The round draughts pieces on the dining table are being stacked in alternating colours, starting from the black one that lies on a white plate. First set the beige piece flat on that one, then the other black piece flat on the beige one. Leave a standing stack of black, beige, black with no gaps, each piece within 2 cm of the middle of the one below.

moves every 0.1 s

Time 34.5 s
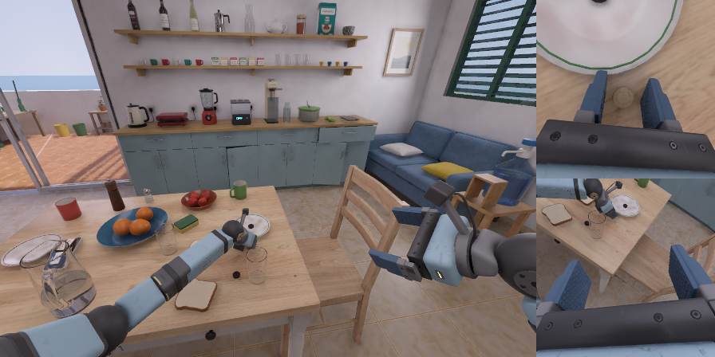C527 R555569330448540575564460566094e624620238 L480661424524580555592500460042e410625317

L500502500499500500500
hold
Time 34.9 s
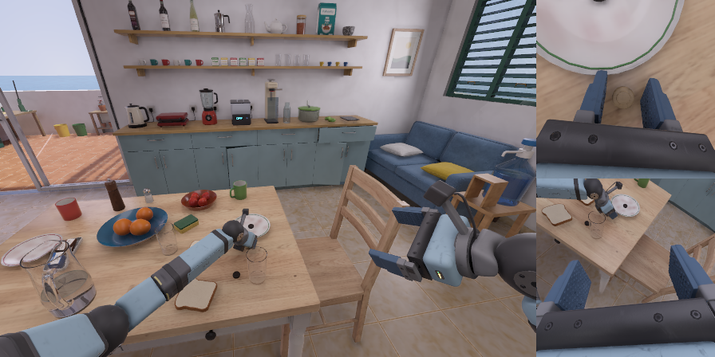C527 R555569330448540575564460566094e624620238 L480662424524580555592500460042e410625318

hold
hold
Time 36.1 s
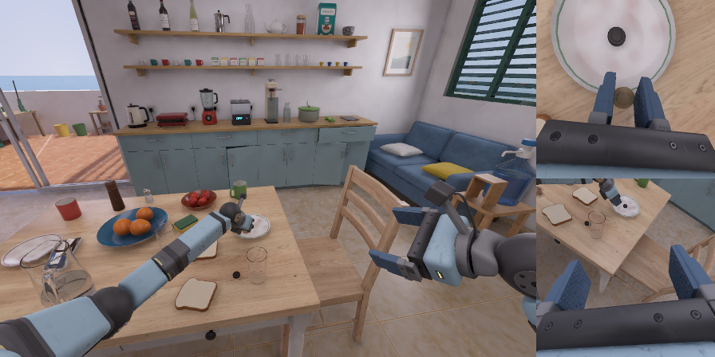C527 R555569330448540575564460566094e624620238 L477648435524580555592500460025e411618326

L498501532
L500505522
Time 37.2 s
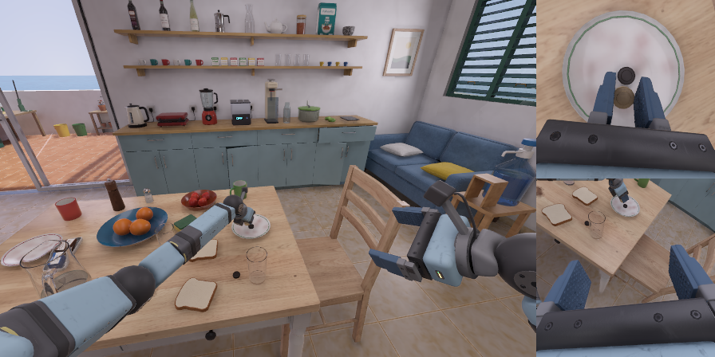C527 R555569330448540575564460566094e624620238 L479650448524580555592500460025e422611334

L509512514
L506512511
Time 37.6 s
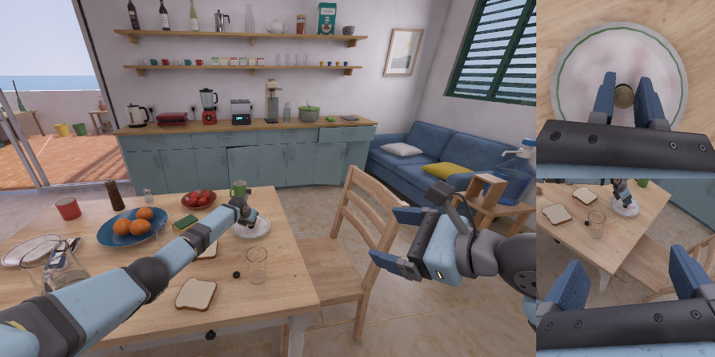C527 R555569330448540575564460566094e624620238 L481656453524580555592500460025e429608337

L501506501
L500503500
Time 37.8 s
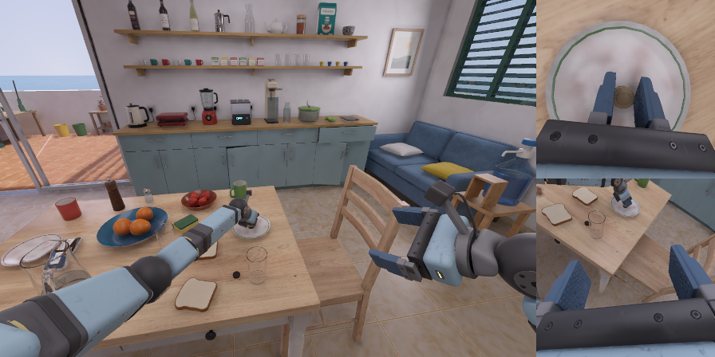C527 R555569330448540575564460566094e624620238 L482657453524580555592500460025e430608337

hold
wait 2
L499501500500500500525
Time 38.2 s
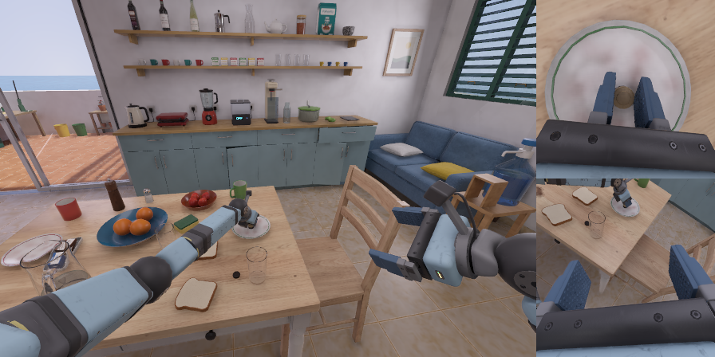C527 R555569330448540575564460566094e624620238 L482657453524580555592500460025e430608337

hold
hold
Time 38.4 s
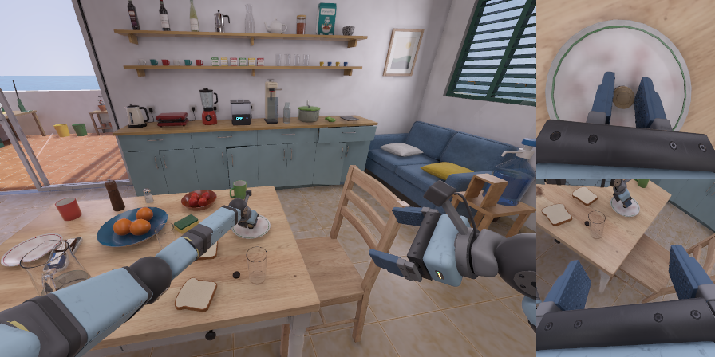C527 R555569330448540575564460566094e624620238 L481657453524580555592500460037e430608337

hold
hold
hold
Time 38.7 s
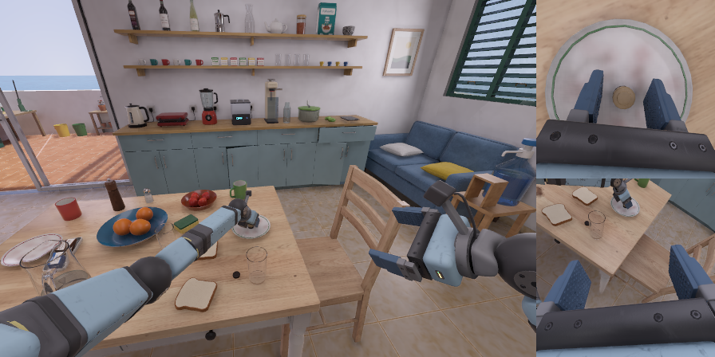C527 R555569330448540575564460566094e624620238 L481657453524580555592500460050e430608337

hold
hold
L501494501
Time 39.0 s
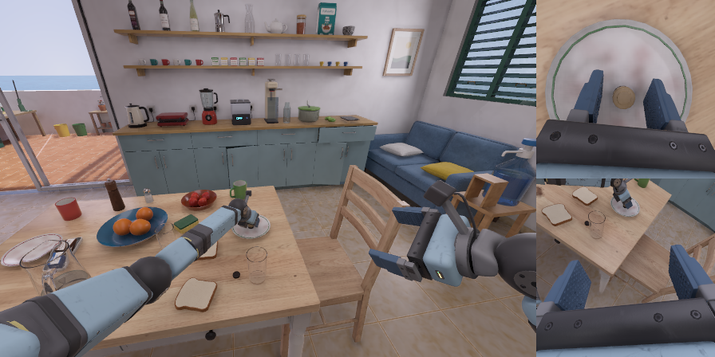C527 R555569330448540575564460566094e624620238 L482657453524580555592500460050e430608337

L500487499500501500500
L497478491499505501500
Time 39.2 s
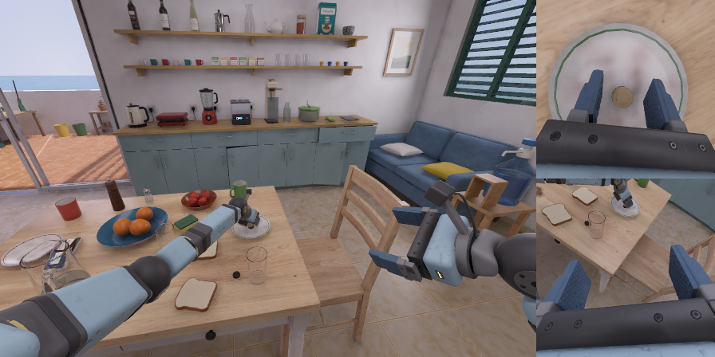C527 R555569330448540575564460566094e624620238 L482655453524580555592500460050e429608337

L495473481499509501500
L493477472499513501500
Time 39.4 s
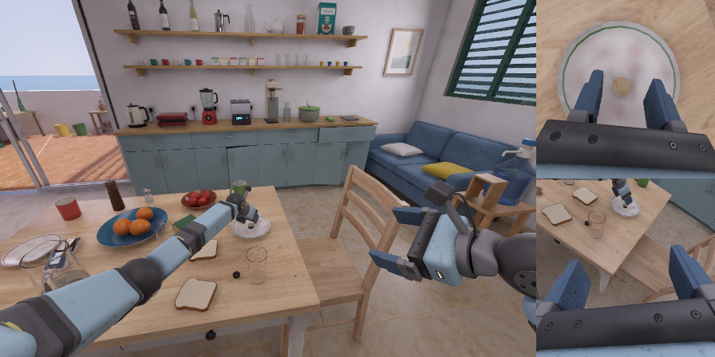C527 R555569330448540575564460566094e624620238 L480649449527580553589501454050e422609335

L491485464499516501500
L491492463499517502500
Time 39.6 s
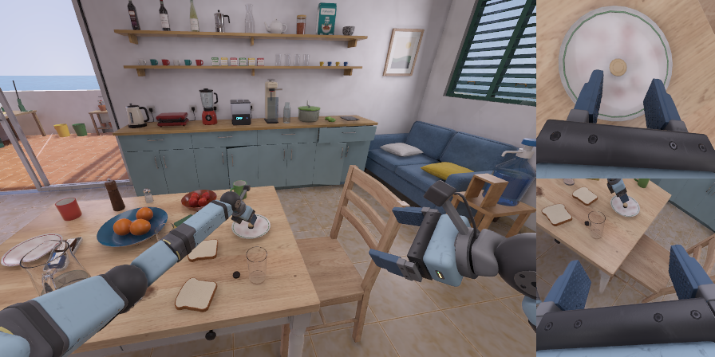C527 R555569330448540575564460566094e624620238 L479645441532581549583501444050e414612332

L491495465498517502500
L492497466498517501500
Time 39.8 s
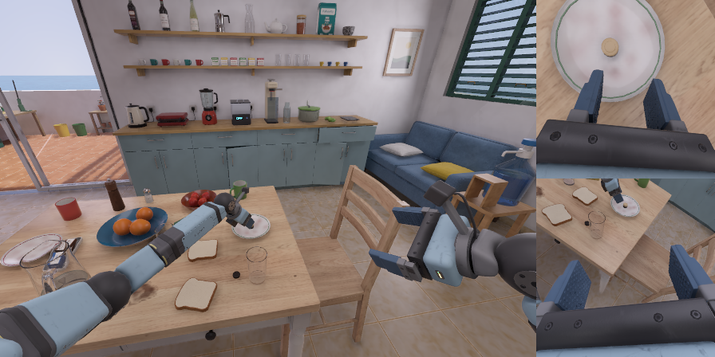C527 R555569330448540575564460566094e624620238 L477644434537582544575502434050e406613329

L492499466498518501500
L492501467498518502500
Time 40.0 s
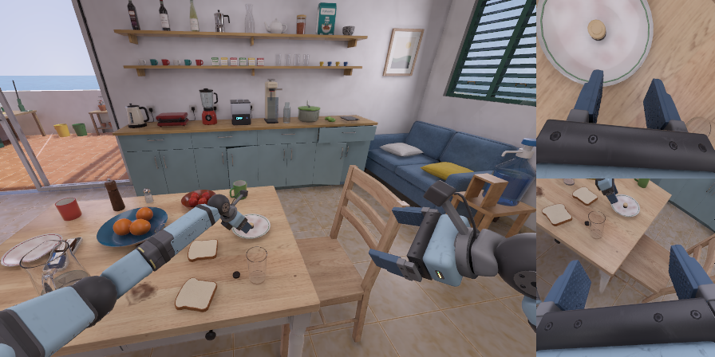C527 R555569330448540575564460566094e624620238 L475643426541583538566502425050e400613326

L493501468499517502500
L494502467499517501500e479501487
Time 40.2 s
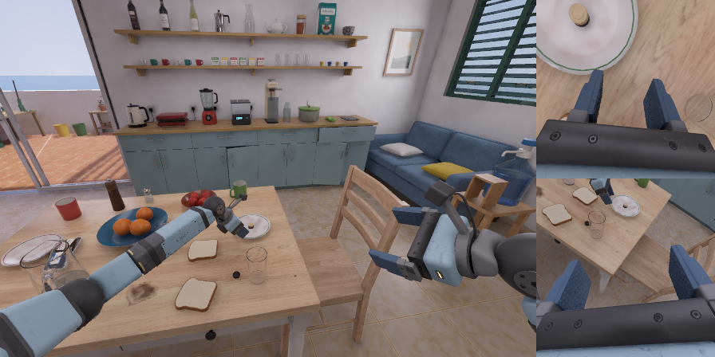C527 R555569330448540575564460566094e624620238 L473643419544584532556502417050e394613324

L493503466498518501500e480501487
L492503466498518501500
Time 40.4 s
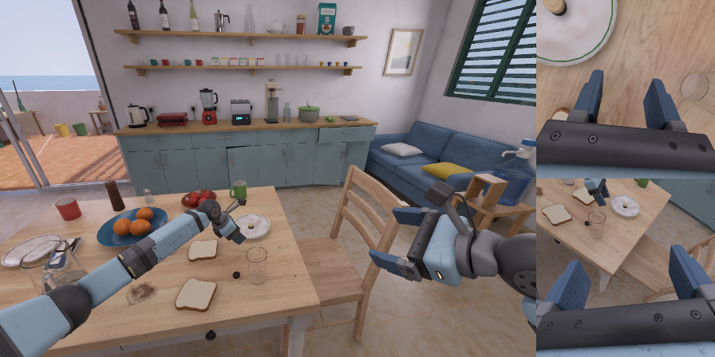C527 R555570330448540575564460566094e624620238 L472644412547584525544502410050e389613321

L493505465498517502500
L494507463498517502500
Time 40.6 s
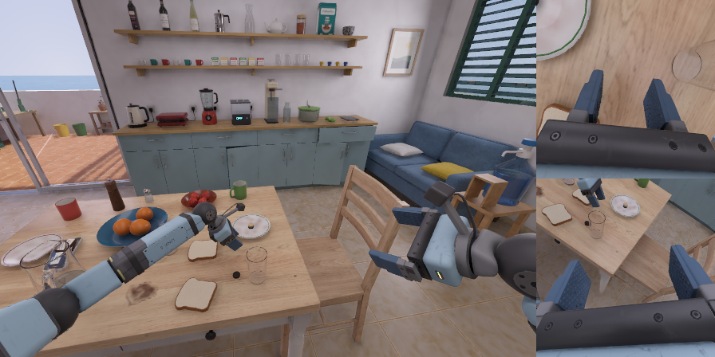C527 R555569330448540575564460566094e624620238 L470645404549585518532501405050e385612318

L494509462498517502500
L496511465499515501500
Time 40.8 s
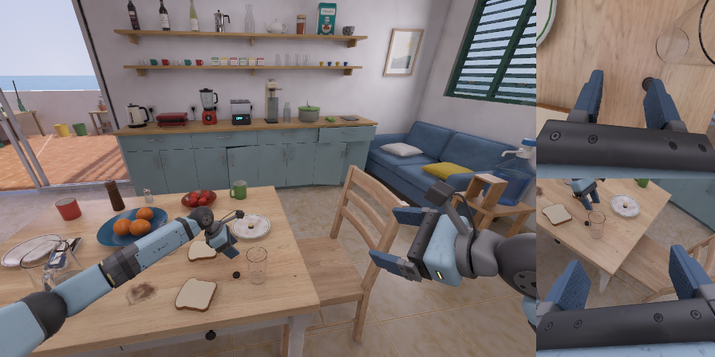C527 R555569330448540575564460566094e624620238 L469646396549586511520501402050e380612316

L498513469499512501500
L500511478499508501500
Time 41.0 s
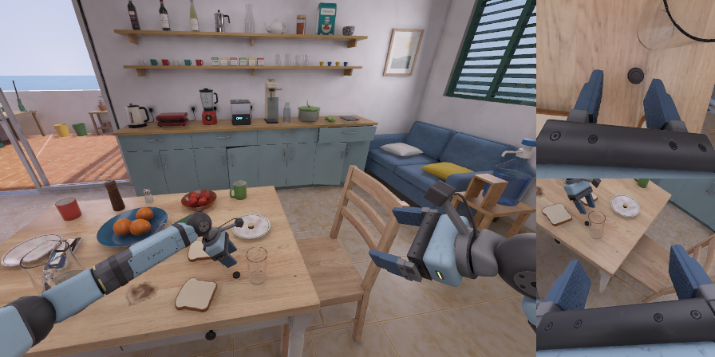C527 R555569330448540575564460566094e624620238 L468649389549587506510501401050e377612313

L502507488499504500500
L501505495499502500500
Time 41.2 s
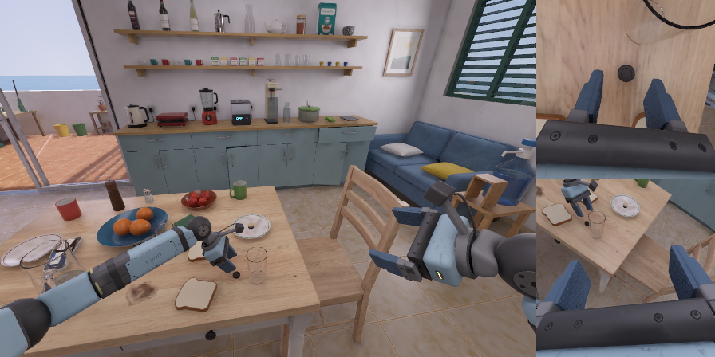C527 R555569330448540575564460566094e624620238 L469651386550587503507500400050e376612312

hold
hold
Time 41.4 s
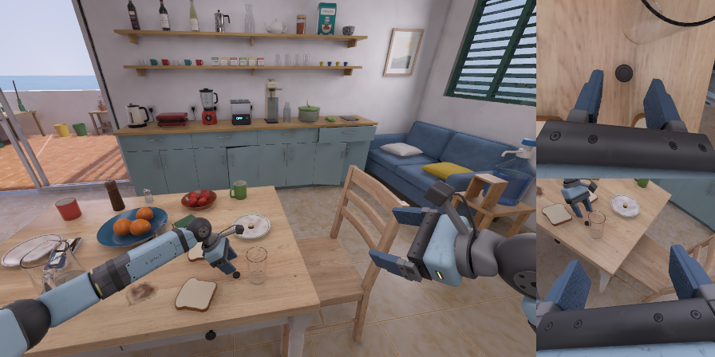C527 R555569330448540575564460566094e624620238 L469651386549587503506500400050e376612312

hold
L506507501
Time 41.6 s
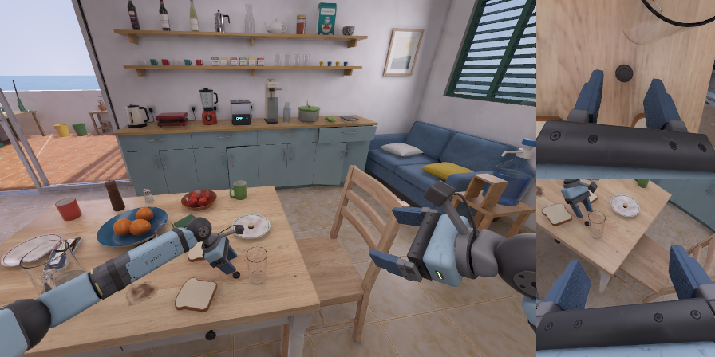C527 R555569330448540575564460566094e624620238 L469652386549587503506500400050e376612312

L512514501
L514519501
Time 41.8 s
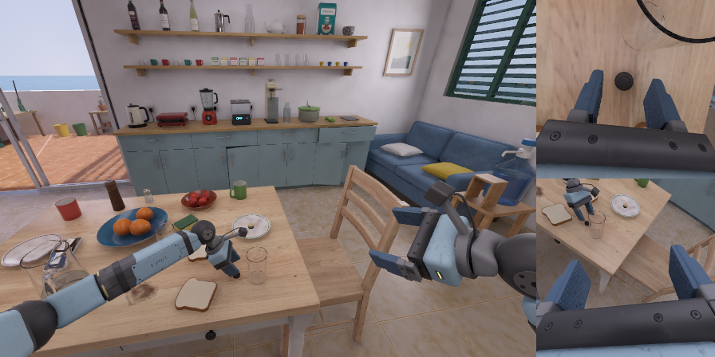C527 R555569330448540575564460566094e624620238 L472655386549587502506499400050e379614313

L513520501501500499500
L509517500e510510497
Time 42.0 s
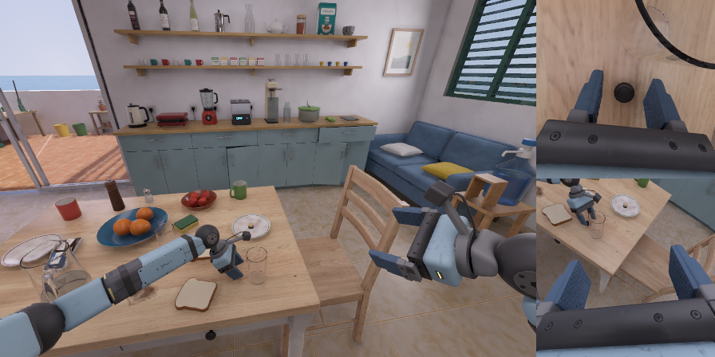C527 R555569330448540575564460566094e624620238 L475660386550586503506500400050e382616313

L504512499e507508497
L501506500
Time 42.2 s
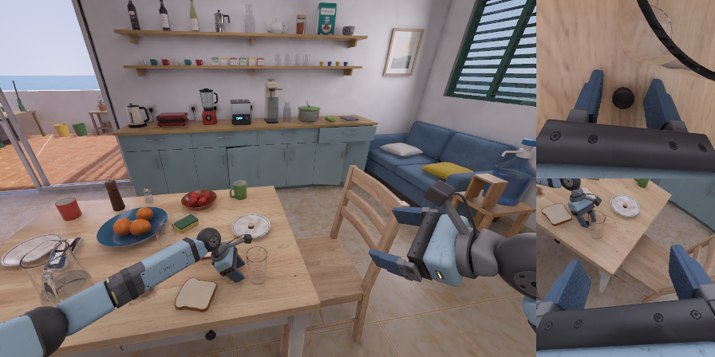C527 R555569330448540575564460566094e624620238 L475662386550586503506500400050e383617312

hold
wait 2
L500500500500500500469
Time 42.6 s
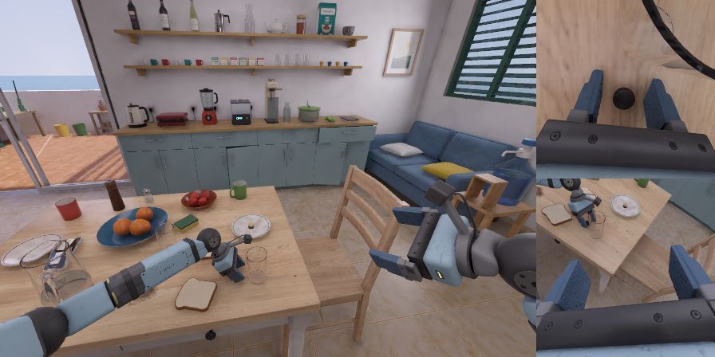C527 R555569330448540575564460566094e624620238 L475662386550586503506500400050e383618312

hold
hold
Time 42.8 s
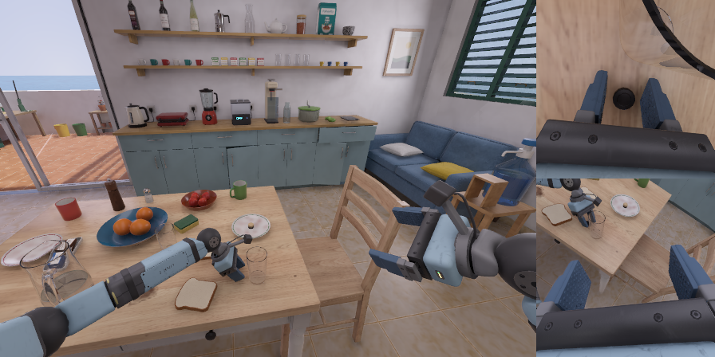C527 R555569330448540575564460566094e624620238 L475662386550586503506500400030e383618312

hold
hold
hold
hold
L500500500500500500490
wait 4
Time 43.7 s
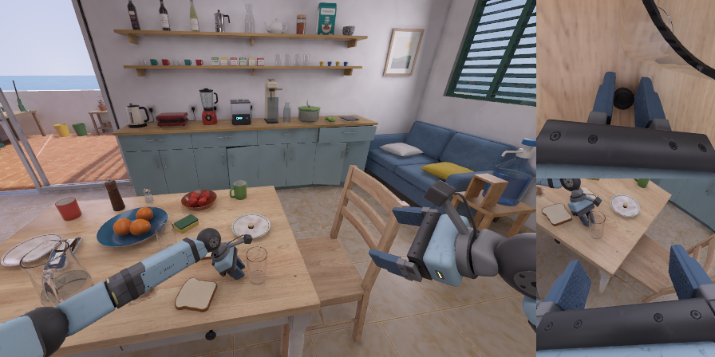C527 R555569330448540575564460566094e624620238 L475662386550586503506500400025e383618312

L500494500
L499487501500499500500
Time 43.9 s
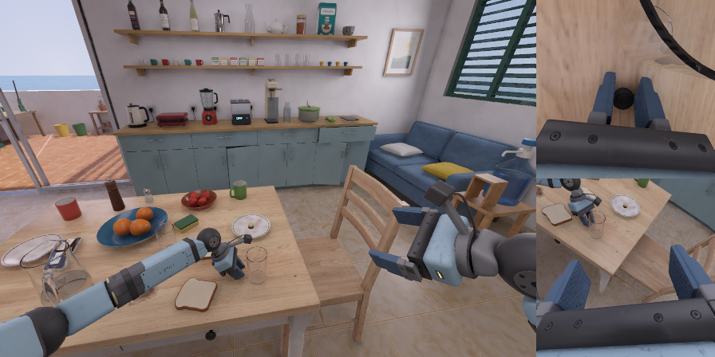C527 R555569330448540575564460566094e624620238 L475661386550586503506500400025e383617312

L495477508500497500500
L490471516500494500500
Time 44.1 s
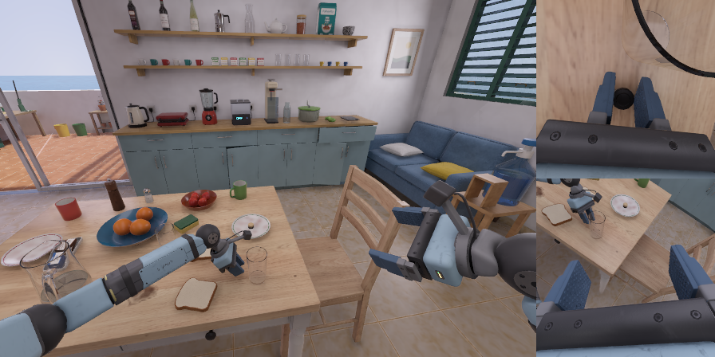C527 R555569330448540575564460566094e624620238 L474656388550586504508500400025e382616313

L486472527500490500500
L484477537500487500500
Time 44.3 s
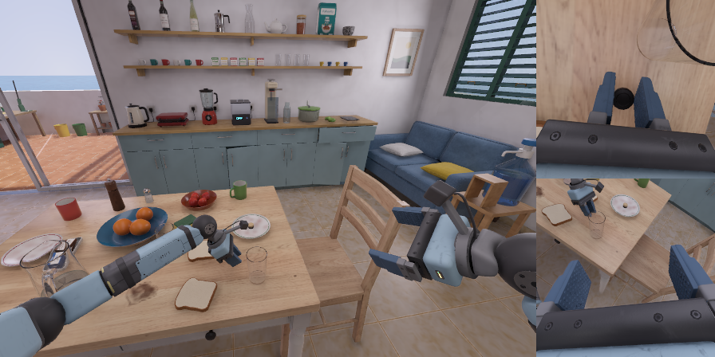C527 R555569330448540575564460566094e624620238 L471650393550586508515500401025e381613315

L485482543500484500500
L489487545500483500500
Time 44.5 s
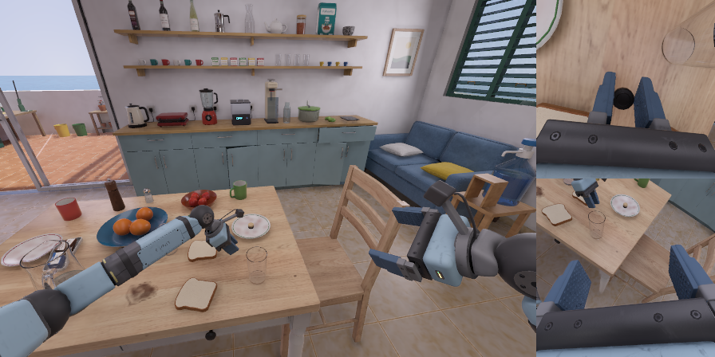C527 R555569330448540575564460566094e624620238 L468646403549586514527500404025e383611318

L494491545500483501500
L499493545500483501500e526497519
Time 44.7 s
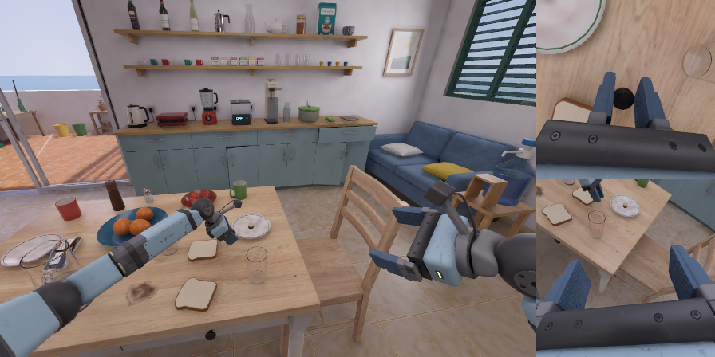C527 R555569330448540575564460566094e624620238 L466644413546587519539500408025e387610322

L504495546501483500500e532498520
L509498546501483500500
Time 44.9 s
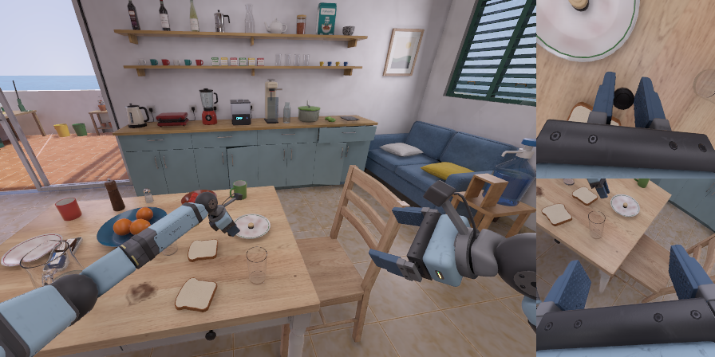C527 R555569330448540575564460566094e624620238 L467642423543587525551500414025e394610327

L513501546501484501500
L516504544500485501500
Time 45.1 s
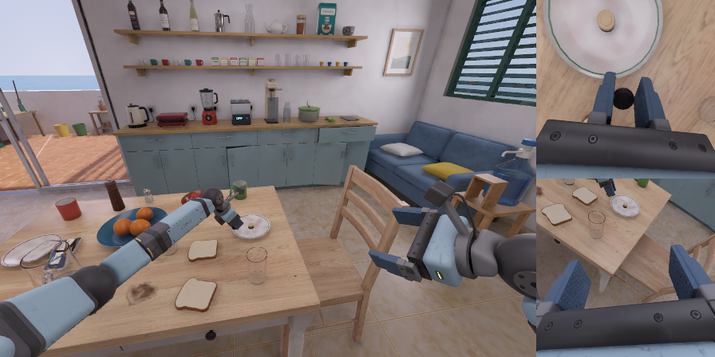C527 R555570330448540575564460566094e624620238 L470643433540587530561500421025e402608332

L517506538500487500500
L515508530501491500500
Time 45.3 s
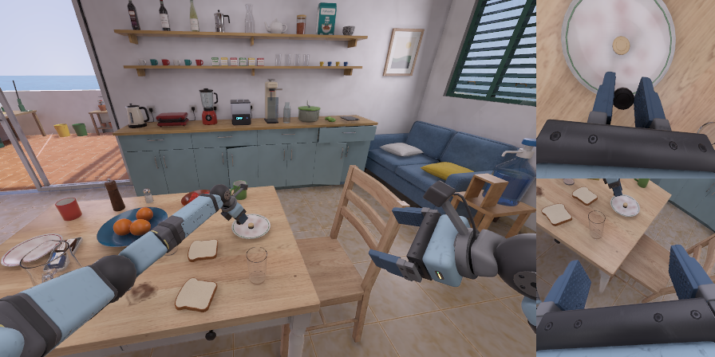C527 R555570330448540575564460566094e624620238 L473644442536587533569499427025e411605336

L510507520501494501500
L506506511
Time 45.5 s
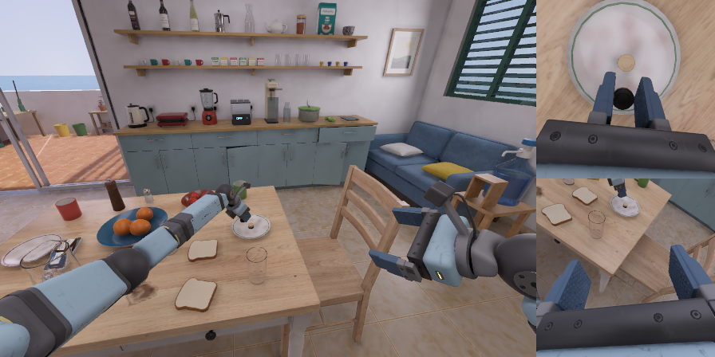C527 R555570330448540575564460566094e624620238 L475645447534587536572500431025e417603339

L503504504500499500500
hold
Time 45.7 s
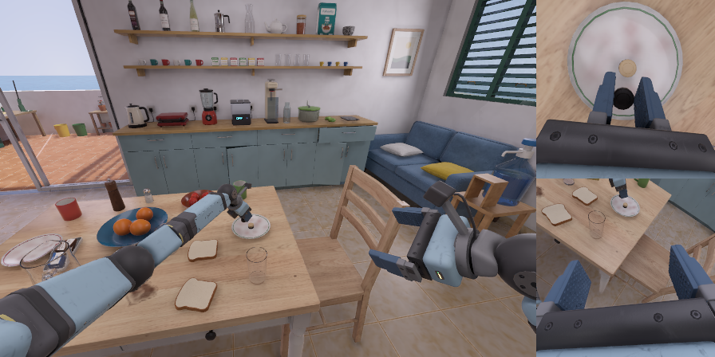C527 R555570330448540575564460566094e624620238 L476646448534587536573500431025e419603340

L501500500
hold
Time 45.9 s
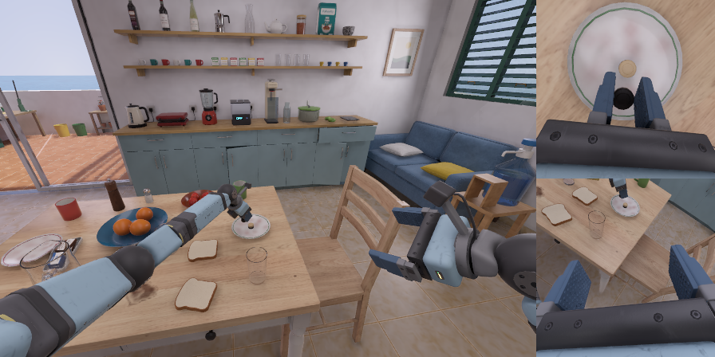C527 R555570330448540575564460566094e624620238 L476646448534587536573500431025e419603340

L501500501
L505503505
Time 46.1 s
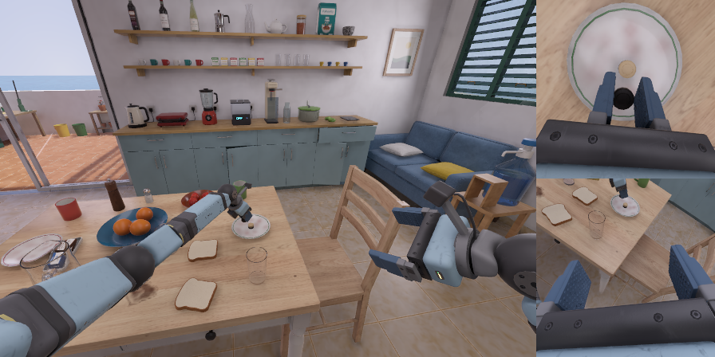C527 R555570330448540575564460566094e624620238 L476646448534587536573500431025e420603340

L511507508
L514511510501500500500
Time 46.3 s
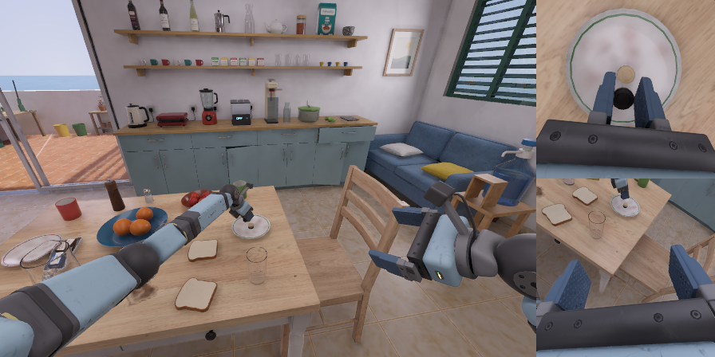C527 R555570330448540575564460566094e624620238 L479648450534587536573500431025e424601341

L513514511
L509515507
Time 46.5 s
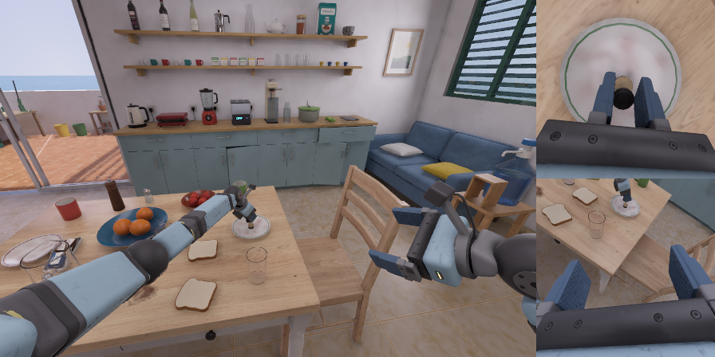C527 R555570330448540575564460566094e624620238 L482651452534587536572500431025e429599343

L505513504
L502511502
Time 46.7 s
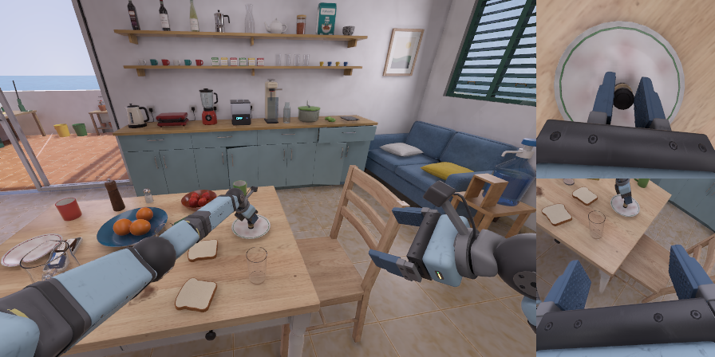C527 R555570330448540575564460566094e624620238 L483654453534586537572500431025e432598343

L501507501
L500503500
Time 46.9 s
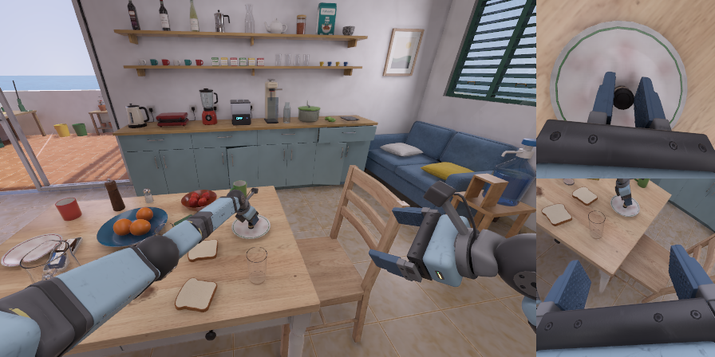C527 R555570330448540575564460566094e624620238 L483656453534586537572500431025e434598344

hold
hold
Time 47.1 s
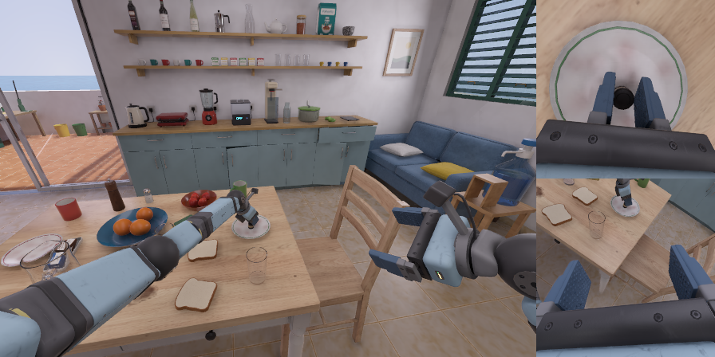C527 R555570330448540575564460566094e624620238 L483656453534586537573501431025e434598344

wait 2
L500501500500500500525
hold
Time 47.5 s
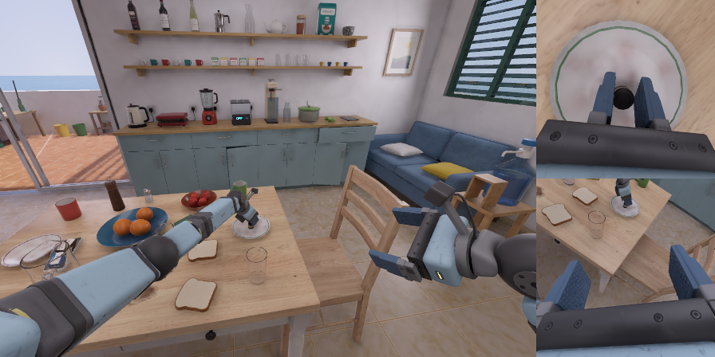C527 R555570330448540575564460566094e624620238 L483656453534586537573501431025e434598344

hold
hold
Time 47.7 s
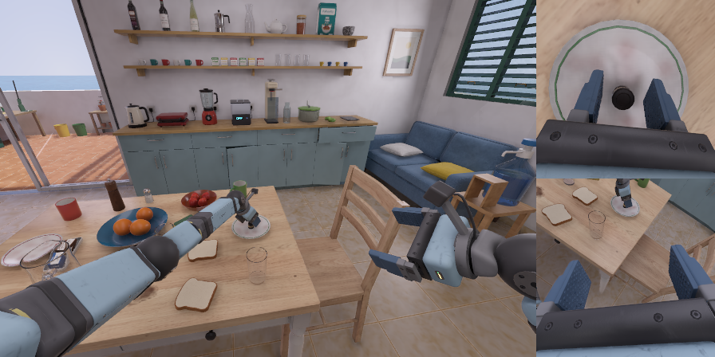C527 R555570330448540575564460566094e624620238 L483656453534586537573500431050e434598343

hold
hold
L500494500
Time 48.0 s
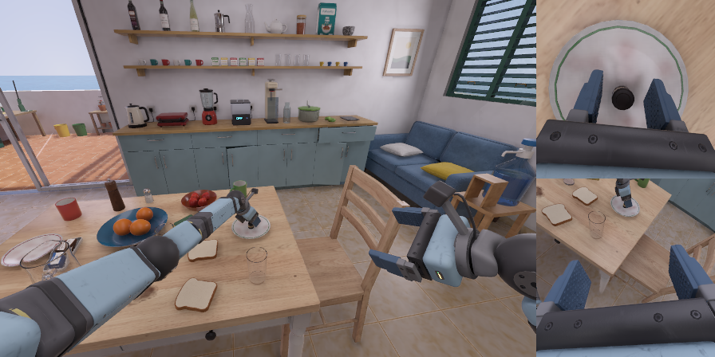C527 R555570330448540575564460566094e624620238 L483656453534586537573500431050e434598343

L499488500
L497478498
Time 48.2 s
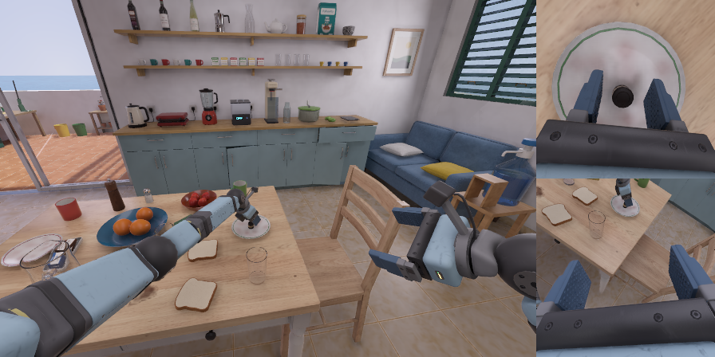C527 R555570330448540575564460566094e624620238 L483653453534586537573501431050e432598343

L495469494e480505497
L489465489e472508494
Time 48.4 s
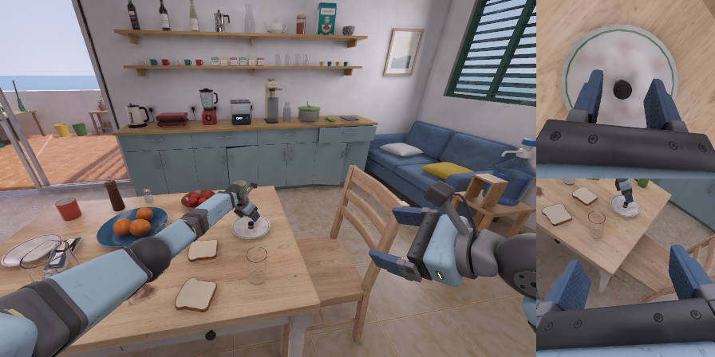C527 R555570330448540575564460566094e624620238 L482646452534586537573501431050e428599343

L485467484
L484472483
